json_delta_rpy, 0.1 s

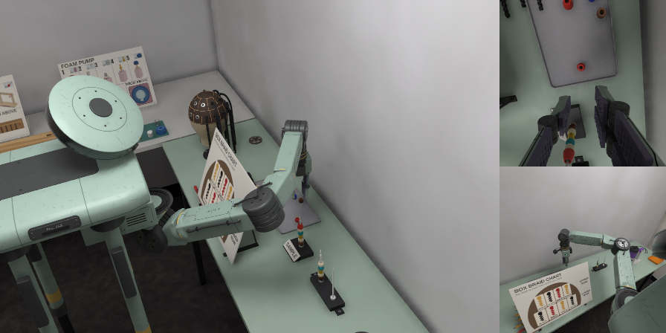R 725 71 935, 0 0 -100, 98 -21 0, 29. Base. Camera 117 -1300 2096, 25 78 -57, 93 -36 -9

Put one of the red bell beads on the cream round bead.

{"arm": {"position": {"x": 0.0, "y": 21.8, "z": -10.8}, "rotation": {"roll": -0.1, "pitch": 0.1, "yaw": 0.1}}}
